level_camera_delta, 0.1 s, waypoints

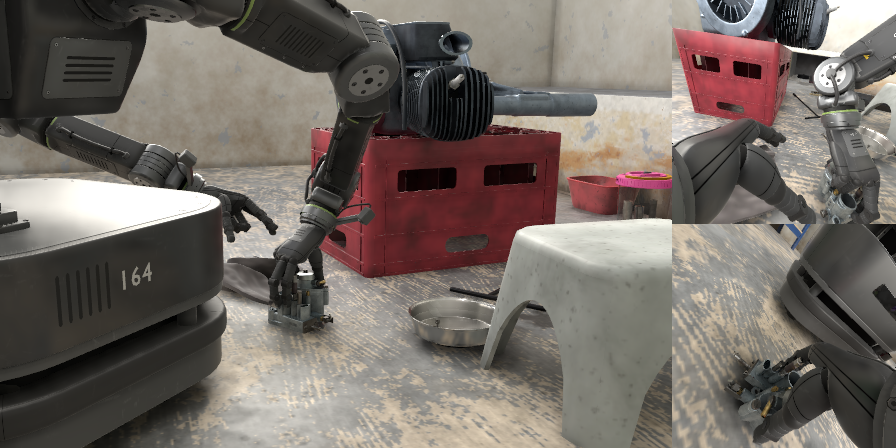R -57 362 1113, 0 100 -1, -69 0 -72, 71, tips 13 -5 105, 18 74 105, 4 82 105, -8 36 46, -18 35 42. L -146 275 1200, 57 67 -48, -65 1 -76, 81, tips 12 10 103, 20 -85 105, 5 -89 106, -8 -34 56, -18 -33 50. Camera 409, 0 21 98, 100 0 0

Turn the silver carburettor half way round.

R499501500501501500510t499495499i501515499m501508500r500498505l500498504 L499501500500500501500t501498501i500497499m500501500r500500500l500500500
